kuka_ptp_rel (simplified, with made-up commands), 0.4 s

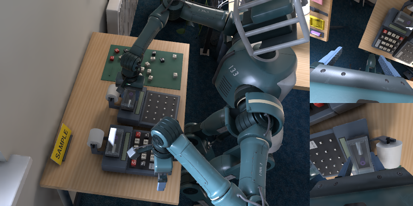R joints 97 12 -109 82 -81 74 -19, 485 -15 872, 0 -1 -100, 100 -6 0, 51. L joints 117 85 -89 116 -75 113 -138, 328 401 1066, 0 0 -100, 15 -99 0, 110. Torso joints 356. Base. Camera 353 848 1963, 2 -61 -79, -99 -11 7

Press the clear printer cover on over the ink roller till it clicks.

R: PTP_REL {A1 1.87, A2 0.40, A3 1.32, A4 0.56, A5 1.38, A6 1.95, A7 -0.05}
R: GRIP(41.1)
